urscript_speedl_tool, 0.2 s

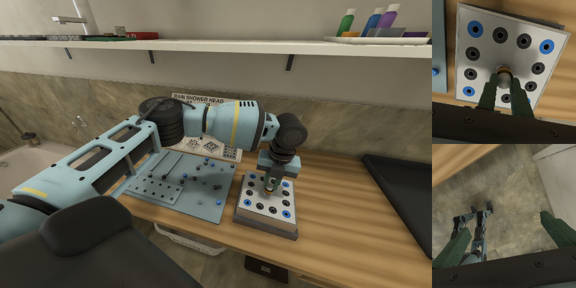R 448 203 -101, 0 100 0, 85 0 -53, 110. L 181 403 327, 0 100 0, 94 0 -33, 21. Base. Head 32 36. Camera 519, 0 59 81, 100 0 0

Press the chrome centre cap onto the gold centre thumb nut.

speedl(in_tool([0.000, 0.000, 0.000, 0.00, 0.00, 0.00]), a=5) # right
rq_move(0) # right
speedl(in_tool([-0.002, 0.002, -0.018, 0.00, 0.00, 0.00]), a=5) # left
rq_move(255) # left
set_base([0.000, 0.000, 0.00])
set_head([0.00, 0.00])
